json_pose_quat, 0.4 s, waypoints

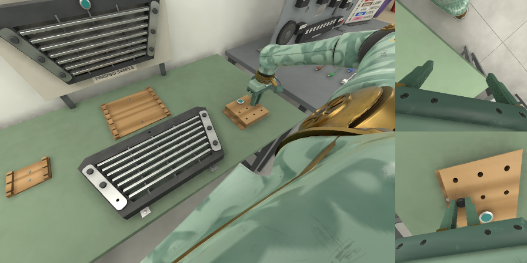R 329 -618 45, 0 0 -100, 17 99 0, 18. L 313 328 131, 1 0 -100, -33 94 0, 110. Base. Head -44 53. Camera 110 -51 545, 44 -42 -80, -69 -72 0
{"right": {"position": [0.329, -0.618, 0.045], "rotation": [0.001, 0.086, 0.996, -0.001], "gripper": 0.018}, "left": {"position": [0.313, 0.328, 0.131], "rotation": [0.003, -0.167, 0.986, -0.001], "gripper": 0.110}, "base": [0.000, 0.000, 0.000], "head": [-0.760, 0.919]}

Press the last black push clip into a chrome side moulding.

{"right": {"position": [0.329, -0.617, 0.069], "rotation": [0.002, 0.086, 0.996, -0.003], "gripper": 0.000}, "head": [-0.759, 0.919]}
